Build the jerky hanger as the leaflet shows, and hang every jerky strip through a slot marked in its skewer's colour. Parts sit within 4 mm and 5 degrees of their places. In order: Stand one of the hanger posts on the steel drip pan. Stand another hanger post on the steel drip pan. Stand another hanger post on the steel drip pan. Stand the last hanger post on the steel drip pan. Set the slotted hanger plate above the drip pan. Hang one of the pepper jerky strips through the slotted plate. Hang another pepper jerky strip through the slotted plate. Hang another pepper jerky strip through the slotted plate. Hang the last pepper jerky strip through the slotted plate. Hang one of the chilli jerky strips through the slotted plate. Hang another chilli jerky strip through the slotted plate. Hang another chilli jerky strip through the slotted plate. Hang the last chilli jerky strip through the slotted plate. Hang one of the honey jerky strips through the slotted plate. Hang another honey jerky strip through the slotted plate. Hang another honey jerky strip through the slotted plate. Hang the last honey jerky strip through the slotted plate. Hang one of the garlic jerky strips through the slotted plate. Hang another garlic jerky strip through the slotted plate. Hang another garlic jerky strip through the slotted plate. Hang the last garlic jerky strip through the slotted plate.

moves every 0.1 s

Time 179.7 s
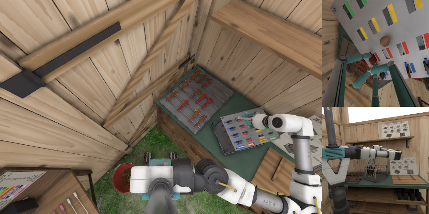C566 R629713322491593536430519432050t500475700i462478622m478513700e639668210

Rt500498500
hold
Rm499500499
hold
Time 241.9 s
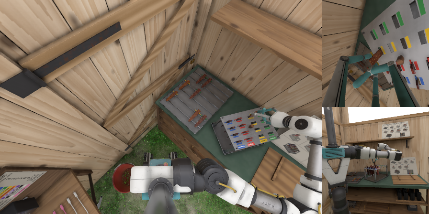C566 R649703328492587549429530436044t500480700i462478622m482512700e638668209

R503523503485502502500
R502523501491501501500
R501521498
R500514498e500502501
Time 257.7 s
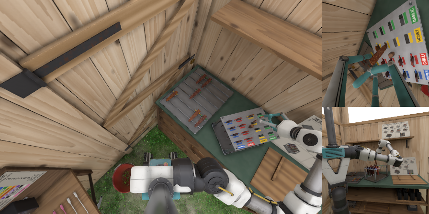C566 R647689316500581559437546438045t500481699i462478622m480511700e632682202

R505516502497500503500
R509523504492500505500
R511525506488501506500
R511527506484501507500
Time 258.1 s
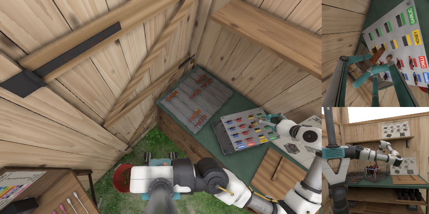C565 R649696317496585553435538435045t500481699i462478622m480511700e633681204

R510529507483501508500e516480524
R508531504485501507500e512486520
R506530503489501505500e507493513
R504527500
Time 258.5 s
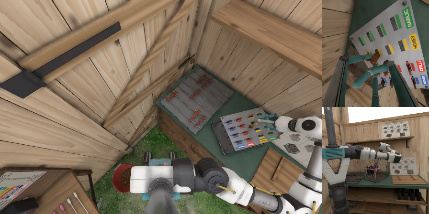C566 R652707317489592538432521430045t500481699i462478622m480511700e637675210

R502522498497501501500
R500514498
hold
hold
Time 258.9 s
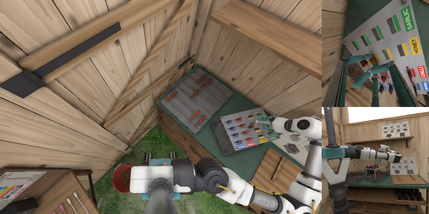C566 R653713317488593536431518430045t500481699i462478622m480511700e637675210

hold
hold
Rt500499499m498501500
hold
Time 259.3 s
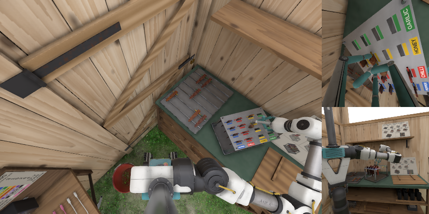C566 R653713317488593536431518430046t500480699i462478622m479512700e637675210

Rt500498500m498501500
Rt500497501
R499499499t500497501
Rt500497500
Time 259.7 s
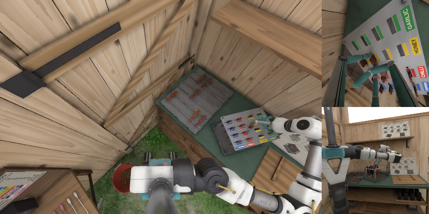C566 R653713317488593536431518430049t500476699i462478622m478513700e637675210

hold
Rt500497500
Rm499501499
hold
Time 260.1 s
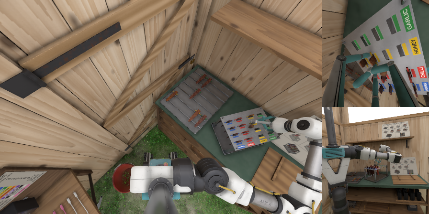C566 R653713317488593536431518430052t500473699i462478622m477513700e637675210

hold
hold
R498496500
R497491500500501500500
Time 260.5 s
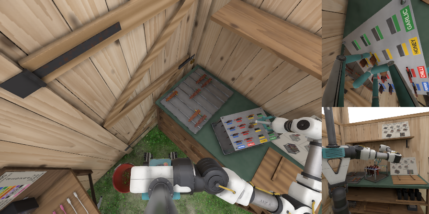C566 R653713317488593536431518430052t500473699i462478622m477513699e637675210

R494484502500502500500
R490477505500504500500e504496508
R481473511500507500500e506494513
R471472518499509500500e508492517
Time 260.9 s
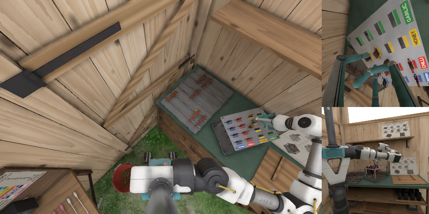C566 R649706319490593536427518434052t500473699i462478622m477513699e638674212

R459476526498511500500e510489523
R450481532498512500500
R443489536498513501500
R440494537499514501500
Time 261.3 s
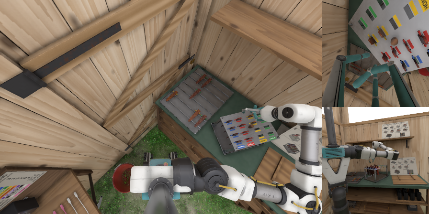C566 R634701330495594535418517445052t500473699i462478622m477514699e642669221

R439499538499514501500e511479540
R439501538499514501500e510478545
R439506538499513501500e507477551
R440509537499513501500
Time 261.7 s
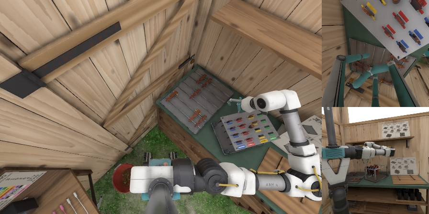C566 R616701340500594534411516457052t500473699i462478622m477514699e645660237

R440512536499513501500
R440515535499513501500
R440518535499513501500
R441520534499513501500
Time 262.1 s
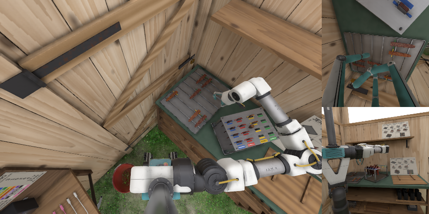C566 R595707354505595531405514472052t500473699i462478622m477514699e645651258

R441521534499512501500e482477567
R442521534499512501500
R442522534499512501500
R442522534499512501500
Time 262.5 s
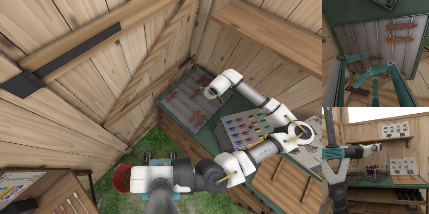C566 R576715365509595528402513486052t500473699i462478622m477514699e637643283

R442522534499512500500
R442522534499512500500e456494564
R441522534500513500500
R442522534500513501500
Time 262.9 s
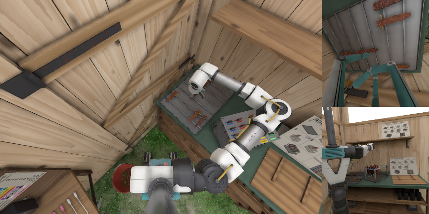C566 R557723377513596525401514500052t500473699i462478622m477514699e622640306

R442523534500512501500
R444523534499512501500
R447526533499512501500
R452530531499512501500
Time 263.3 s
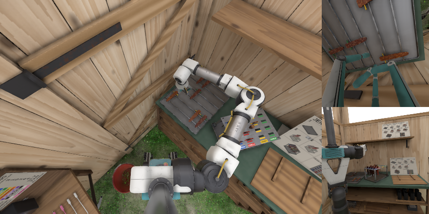C566 R540732388516596521402513515052t500473699i462478622m477514699e603643323

R462534527500511501500e455519528
R472536523500510500500e462520521
R484534518500508500500e473520514
R492529512500506500500e483518508
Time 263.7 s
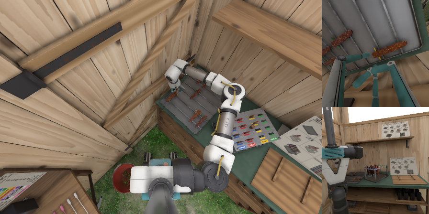C566 R531743395518597518404513525052t500473699i462478622m477514699e589649331

R498521507501504500500e493513503
R500513503e496509502
R500506501501501500500e500505500
hold
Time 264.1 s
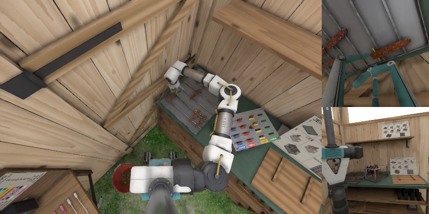C566 R531749397519597518405513528052t500473699i462478622m477514699e586653332

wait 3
R499499499
R499499498
hold
hold
R499499498
hold
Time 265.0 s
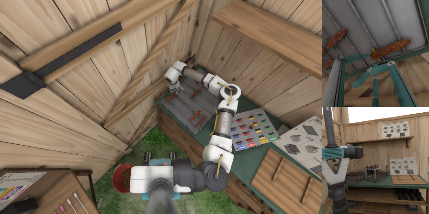C566 R531749397519597518405513528052t500473699i462478622m477514699e586653332

hold
R500506498
R500512497
R500517497500500501500
R500515497
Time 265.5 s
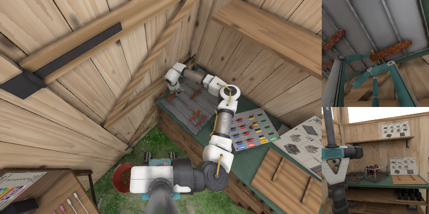C566 R531752396518597518405513528052t500473699i462478622m477514699e586655332

R500510498
R499506498
hold
hold
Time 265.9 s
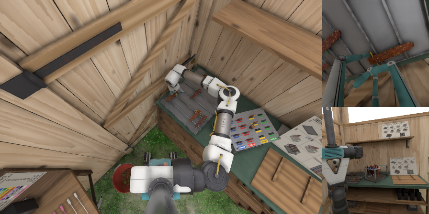C566 R531755396518597518405512528052t500473699i462478622m477514699e587657332

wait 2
Rt500501501m501499501
hold
Rt500502500
Rt500503500m502499500
Rm503499500
Rt500503500m503499500
Rt500503500m503498500
Rt500503499
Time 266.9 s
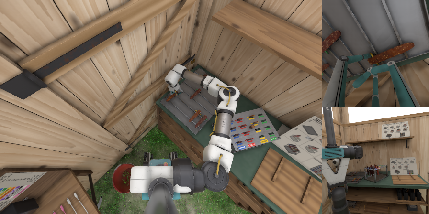C566 R531755396518597518405512528046t500478700i462478622m481512700e587657332

Rt500504499m503498499
Rm503497499
hold
Rm502496499
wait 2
R499495499
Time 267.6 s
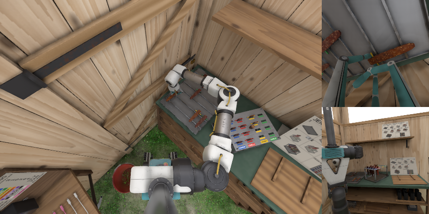C566 R531755396518597518405512528045t500479700i462478622m481511700e587657332

R498491498
R496482496500500499500
R493473494500499499500
R489461491
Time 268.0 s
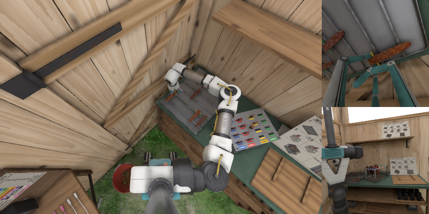C566 R530750395518597518405513528045t500479700i462478622m481511700e587654332

R486451487500498499500
R484443482500496499500
R484440478500494498500e502467496
R489440473500493497500e506465493
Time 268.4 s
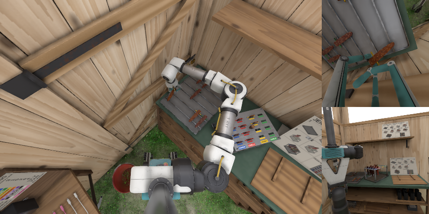C566 R526731389518596520404514523045t500480700i462478622m481511700e588645331

R496442469501492497500
R509447465501490497500
R521452464501489497500
R534458464501489497500
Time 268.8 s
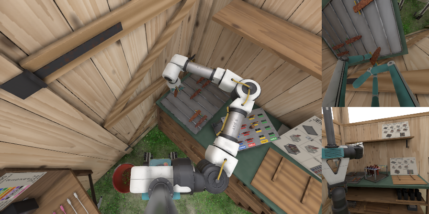C566 R530714379519595524402517512044t500480700i462478622m481510700e595634326

R542462464501489497500
R547465465501489497500
R550467465501489496500
R551468465501489496500e550493452
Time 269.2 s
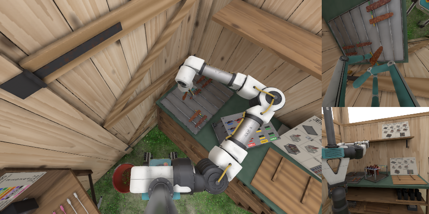C566 R545702368519594528402519499044t500480700i462478622m481510700e611630314

R551468465501489496500
R551468465501490496500
R551468464501490496500
R551468465501490496500
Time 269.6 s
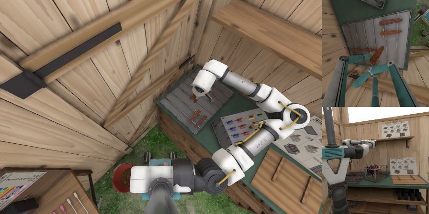C566 R563692357518593532404523488044t500480700i462478622m481510700e627630297

R551469465501489497500
R551470465501489497500
R552471465501489496500
R552473464501489496500
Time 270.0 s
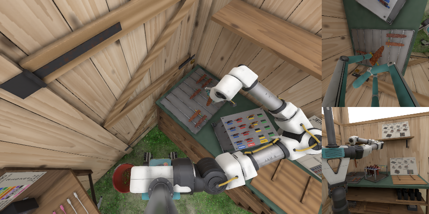C566 R580682346517592536407527475044t500480700i462478622m482510700e639636276

R553476464501489496500t500502500m503499499
R554480463501489496500
R556485462501489496500m503500499
R557490462501489496500t500503500m502499500
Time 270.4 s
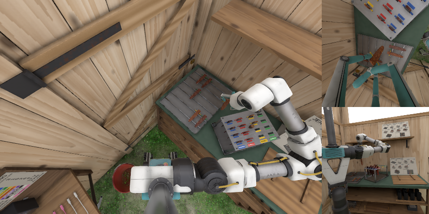C566 R599676335515590540412530464043t500481700i462478622m483512700e645648255

R557494462501488496500m501498500e502552436
R557497462501488496500t500503499m500497500
R557499462501488496500e492547441
R557500462501488496500e488536436
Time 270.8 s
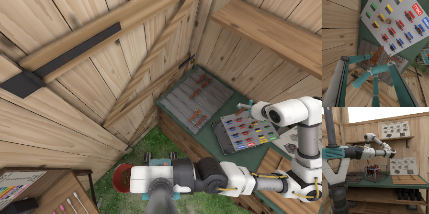C566 R618675323512589543419534452044t500481700i462478622m481513700e645664235

R558500462501489496500e485525432
R557501462502489496500e480513429
R556503463502489496500e477502430
R550507467502490496500e476498436
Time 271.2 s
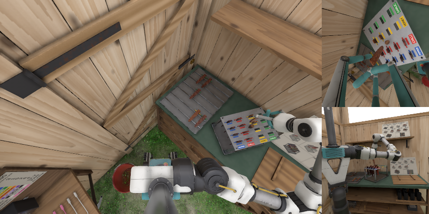C566 R635676313509588546426537444044t500481700i462478622m481513700e639670213

R543511471501491496500e478498448
R531515479501494497500
R521516486501496498500
R511514493
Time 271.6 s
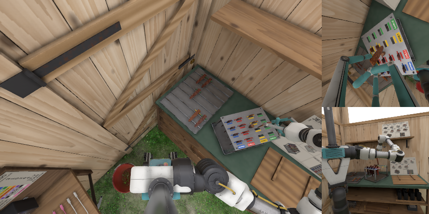C566 R648681305508587548433540438044t500481700i462478622m481513700e633670199

R504510497
hold
R499502500
hold
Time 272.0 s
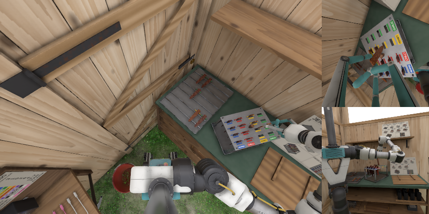C566 R649683304508587549433541438044t500481700i462478622m481513700e632671197

hold
hold
hold
hold
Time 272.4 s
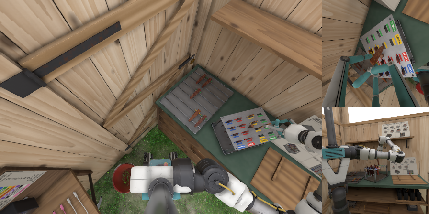C566 R649683304508587549433541438044t500481700i462478622m481513700e632671197

R498499501
R498499502
hold
hold
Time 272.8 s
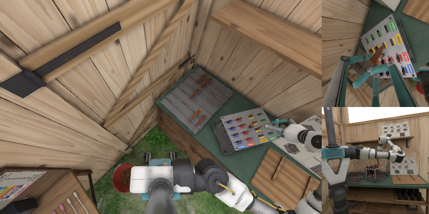C566 R649683304508587549433541438044t500481700i462478622m481513700e632671197

hold
R498499500500499500500
R499500499
R499502498
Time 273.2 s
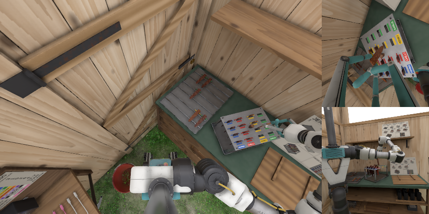C566 R649684304507587549434541437044t500481700i462478622m481513700e632671197

R500503497
R499503497
R499503498500499500500
R498505500
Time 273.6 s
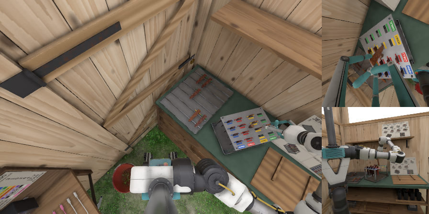C566 R649685303507587549434541437044t500481700i462478622m481513700e631672196

R498507502
R498508502
R499507501
R499505500
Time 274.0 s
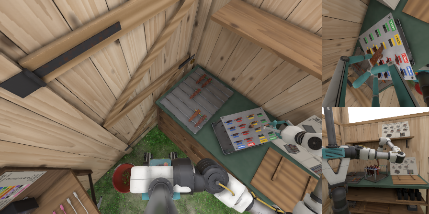C566 R649688304507587549434541437044t500481700i462478622m481513700e630672195

hold
hold
hold
R501506503499500500500e501503503
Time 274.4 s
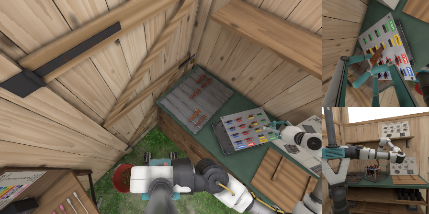C566 R649689304507587549434541437044t500481700i462478622m481513700e630672194

R504513505498501501500e502503505
R509522508496501505500e505500509
R512527509493500508500e509496514
R514532509492500511500
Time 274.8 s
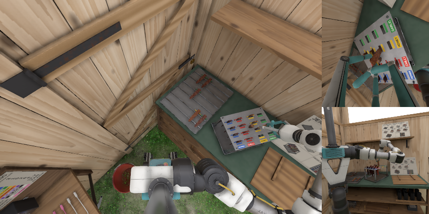C565 R652696306502590544432533435044t500481700i462478622m481513700e631673197

R513535509491500512500
R510534506493500510500
R506531503495500507500
R503526499e500504502
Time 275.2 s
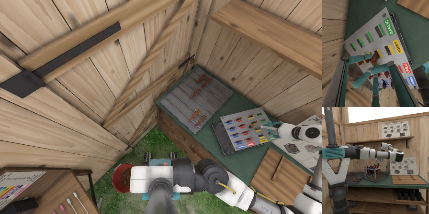C566 R655708307491593536429519433044t500481700i462478622m481513700e634670201

R501521498e498506499
R500513498e498506499
hold
hold
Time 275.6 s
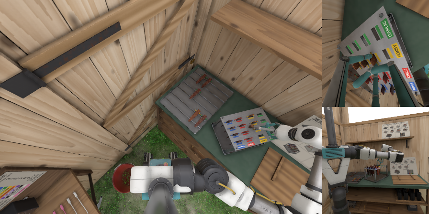C566 R655713307491593536428519433044t500481700i462478622m481513700e633672200

hold
hold
Rt500499499m498501500
hold
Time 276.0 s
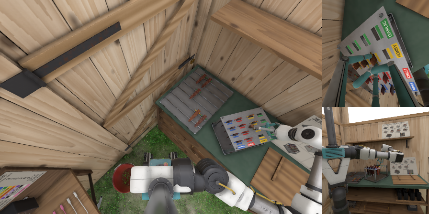C566 R655713307491593536428519433046t500481699i462478622m480513701e633672200

Rt500499500m498501500
Rt500497500
hold
Rt500497500
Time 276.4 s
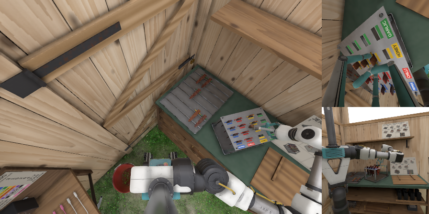C566 R655713307491593536428519433049t500477699i462478622m478514701e633672200

Rt500497500m499500499
Rt500497500m498500499
Rt500497500m499499499
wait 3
R498496500
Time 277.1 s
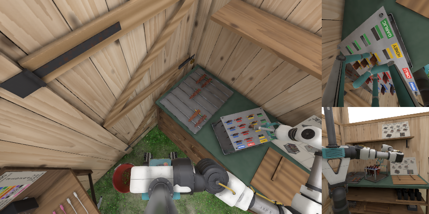C566 R655713307491593536428519433052t500473699i462478622m477513699e633672200

R498492500499501500500
R495484502499502500500
R491478505499504500500
R481473510499507500500
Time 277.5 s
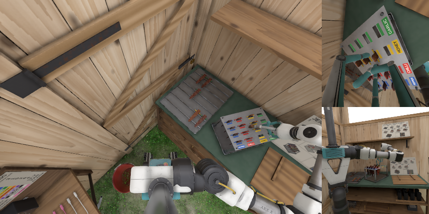C566 R654708307492593535426518435052t500473699i462478622m477513699e634671201

R471472515499510501500e508493514
R460476522499513501500e510492519
R451482527498515501500e512492524
R445488531498516501500e513489527
